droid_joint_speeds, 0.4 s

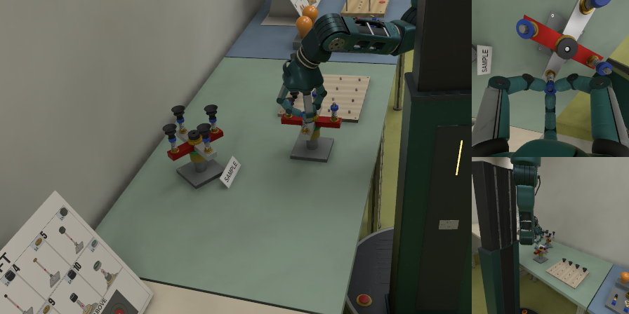R joints -121 7 105 -29 -84 -135, -71 351 146, 0 0 -100, -31 -95 0, 16, tips 0 -17 136, 14 8 135, -14 8 136. Torso joints 813. Base. Camera -1213 316 877, 79 15 -59, 10 -99 -12

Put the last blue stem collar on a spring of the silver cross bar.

[0.00, -0.01, -0.03, 0.00, 0.03, 0.02, 0.99, 0.000, -0.001, -0.002, 0.000, 0.000, 0.000, 0.000, 0.000, 0.000, 0.000, 0.000, 0.000, 0.000]
